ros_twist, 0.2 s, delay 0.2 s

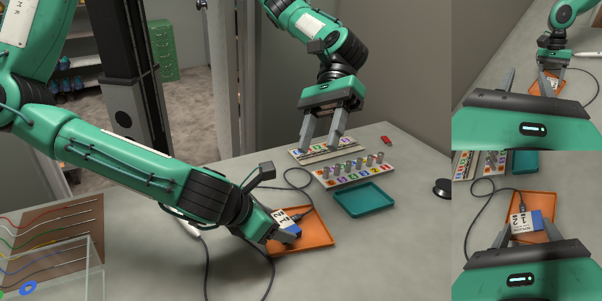R 454 -388 29, 48 53 -70, 73 -68 -1, 69. L 510 -350 206, -10 -84 -53, -79 39 -47, 51. Camera 530 -836 507, -31 78 -55, 94 33 -6

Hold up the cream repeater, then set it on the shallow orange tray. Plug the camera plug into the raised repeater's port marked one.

right_twist: {linear: {x: 0.002, y: 0.001, z: -0.001}, angular: {x: -0.02, y: 0.00, z: 0.00}}
right_gripper: {position: 0.080}
left_twist: {linear: {x: 0.000, y: 0.000, z: 0.000}, angular: {x: 0.00, y: 0.00, z: 0.00}}
left_gripper: {position: 0.051}
